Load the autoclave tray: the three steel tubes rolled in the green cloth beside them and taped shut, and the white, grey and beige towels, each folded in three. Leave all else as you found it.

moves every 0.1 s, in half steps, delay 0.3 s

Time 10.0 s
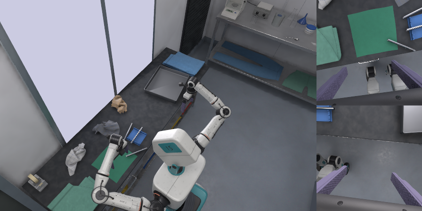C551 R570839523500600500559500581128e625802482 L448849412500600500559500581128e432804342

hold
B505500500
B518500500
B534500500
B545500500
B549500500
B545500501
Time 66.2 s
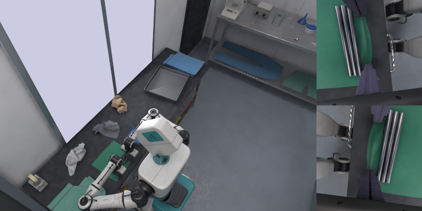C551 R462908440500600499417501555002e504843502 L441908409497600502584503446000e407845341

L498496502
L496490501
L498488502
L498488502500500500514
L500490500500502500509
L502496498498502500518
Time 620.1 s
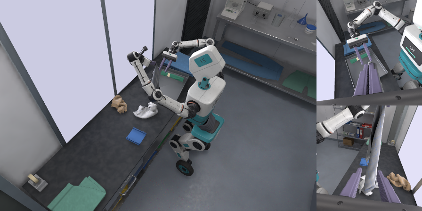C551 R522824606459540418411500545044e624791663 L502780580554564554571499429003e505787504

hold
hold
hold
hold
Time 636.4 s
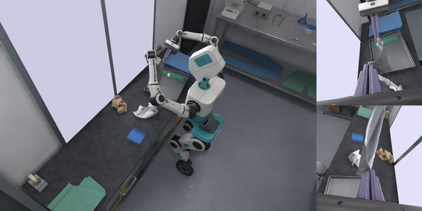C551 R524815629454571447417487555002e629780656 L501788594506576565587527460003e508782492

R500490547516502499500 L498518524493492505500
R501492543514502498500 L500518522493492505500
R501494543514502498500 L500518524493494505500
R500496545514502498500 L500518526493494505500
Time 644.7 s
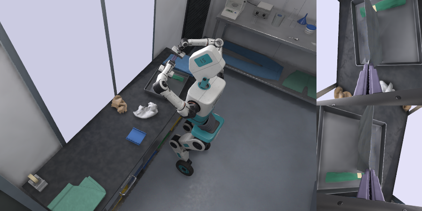C551 R544853663462593497417467545002e645792666 L520852609477592531588533467003e513779517

R487510506 L489514506498500500500
R482516509502500500500 L485518508
R480518511 L482520509
R478518510502500500500 L480522509500500502500
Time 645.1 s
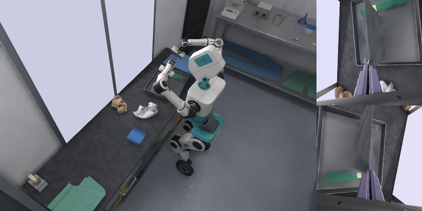C551 R544853663462592498417467544002e645792666 L520852609476592531588534467003e513779517

R476518510 L478522508
R476518512 L478520510
R476520512 L476522512
R474522512 L473522514e496510511
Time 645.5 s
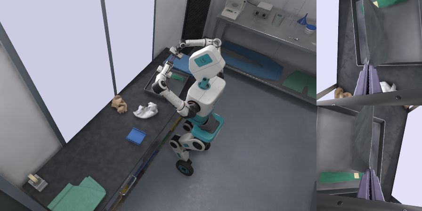C551 R539857665462593499417467544002e640793666 L516857611476592529588534466003e511782519

R473522514 L471522513
R473524514 L473522514500500500500
R471526513 L472526511
R471528513502500500500 L472528511
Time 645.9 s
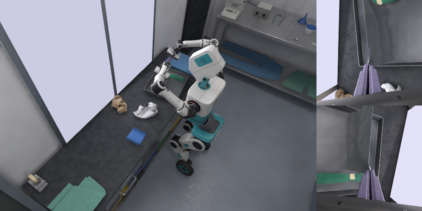C551 R534861667462593499417466544002e634794667 L510861613476592529588534466003e510784521

R473530514 L473530514500500502500
R473532514504500499500 L473532514498500502500
R475532514 L474530512498500502500
R478530512 L476530510
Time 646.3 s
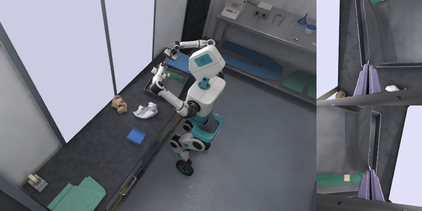C551 R528867670462593499417467544002e628797667 L504867616476593529588534466003e508788524

R478526510502500500500 L478528510498500502500
R478526510 L480526511e501512516
R482524509502500500500 L480524509e502510514
R486520508502500500500 L485518508
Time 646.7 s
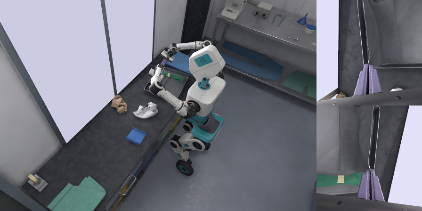C551 R522874673463593501416467543002e621800666 L499874618475593528588534466003e506793527

R489514506 L489512504
hold
L498502502
hold
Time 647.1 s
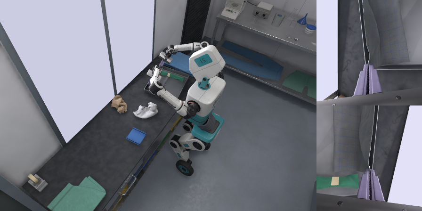C551 R518879675463593502416466543002e616802666 L494879620475593527587534465003e506796530

L500500500
hold
hold
R504504499502500500500 L507504495500500502500
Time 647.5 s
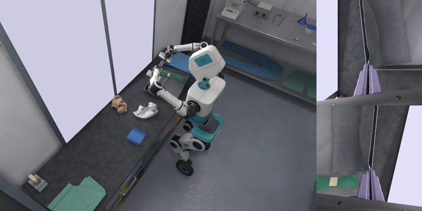C551 R517880675463593502416466543002e616803666 L494880620475593527587534465003e506797530

R509510495504502503500 L515508492499498504500
R513514494503502505500 L522510490501498506500
R515514494503500505500 L524512488501500506500
R517514493505500505500e527508511 L526514488501500506500
R520518491505500505500e530514513 L526516488501500506500
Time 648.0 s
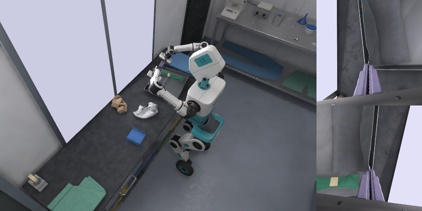C551 R518881675463593503417465543002e617803666 L495881620473593526587535466003e506796530

R522520492503500507500e530514513 L526516488501500508500
R522518490505502507500e533514512 L524518488503498509500
R524520488505502507500e535512510 L525520486503498509500
R526522488505500507500e536520512 L527522486501498508500
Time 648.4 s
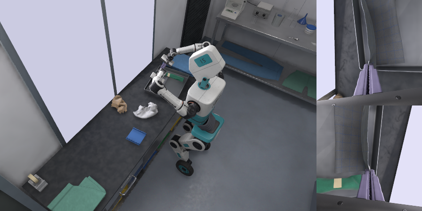C551 R522884673459591507418460542002e623804668 L501884617468591527585540466003e508794531

R526522488505500507500e538526513 L526522488503500509500
R527526486505500507500e538532513 L527526486503500509500
R527528486507500509500e539532511 L527528486503498509500
R528528489507502509500e535530508 L527528486503498509500
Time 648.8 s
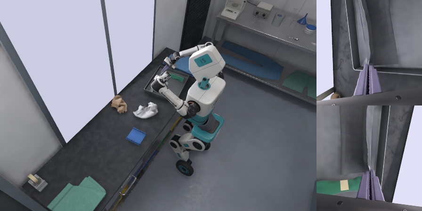C551 R527889671454588510421454541002e630807671 L506888614462588528583546468003e510792534

R526528488505502507500e533534508 L527530486501500508500
R522528488505500507500e529536507 L522528488501500508500
R520526491505500505500e522530504 L518524491501500508500
R515522494505500505500e520530503 L515520494501500508500
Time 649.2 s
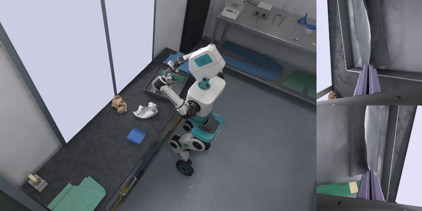C551 R534894668449585514425448540002e638814674 L512894612456585530580552470003e513792538

R509516495e514528502 L511518494
R507512497504500503500 L507514495499498504500
R504508499
hold
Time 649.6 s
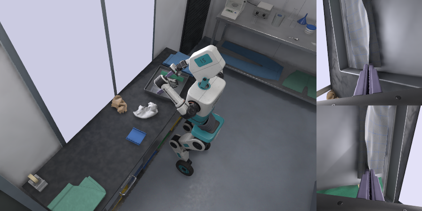C551 R538899667446582517427443538002e643821675 L516899610451582530577557470003e516794545

hold
hold
R504500499 L504500499
R509500495 L509500497
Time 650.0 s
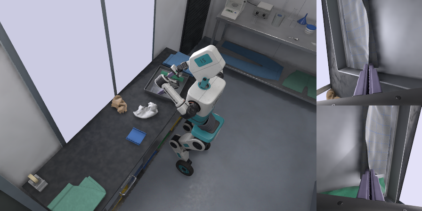C551 R539902666444581519428442537002e645823675 L517901609449581529575559470003e517795547

R511500496 L509500495
R509498497500500500515 L507500497500500500505
R502498498500500500506
R498498500500500500509 L500498500500500500508
R496498501 L496496501
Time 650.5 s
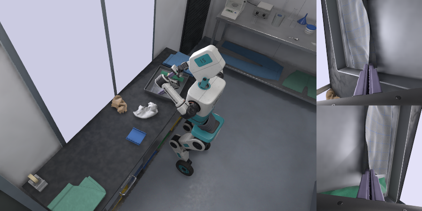C551 R540902665444581519428441537002e646824675 L519901609449581529575559470003e518795547

R495496503500500500505 L494496501500500500505
R495496503 L496496501e504492499
R496496501 L498498502
hold
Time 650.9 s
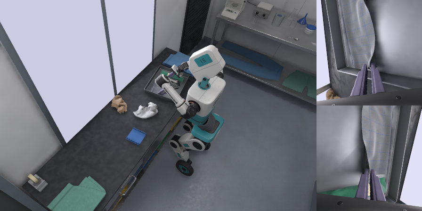C551 R540901665444581519428442537006e646824675 L519901609449581530575559470011e518795547

L500500500
R506498499 L505496497
R513494496 L509492493
R520486491 L518488489
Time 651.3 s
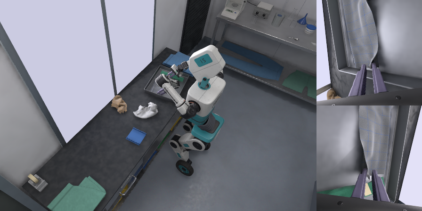C551 R540900666444581519428442537016e646823675 L518900609449581530575559470016e518794547

R524482490 L522482488
R528478489 L527476486
R528474491 L525474486
R522472492 L520474487
